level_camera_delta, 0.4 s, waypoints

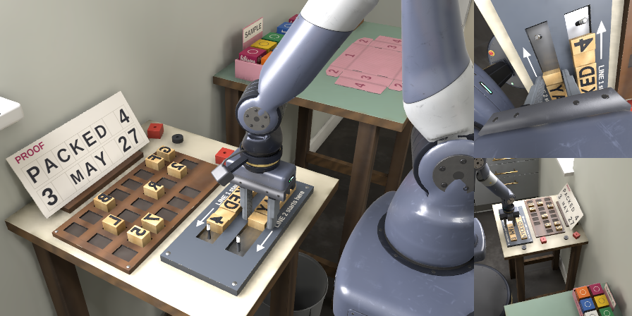R 34 579 650, 0 100 0, -86 0 51, 39. Base. Camera 607, -1 57 82, 100 1 0

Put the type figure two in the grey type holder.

R500494500500500500505 B500500500
